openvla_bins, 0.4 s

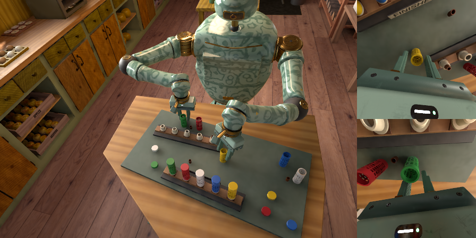R 30 -8 1055, 11 67 74, -98 -7 21, 27. L 179 132 860, -5 73 68, -48 -61 62, 44. Base. Camera 808, -11 -67 -74

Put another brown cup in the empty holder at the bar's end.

128 128 128 128 128 128 19 128 128 128 128 128 128 60 128 128 128
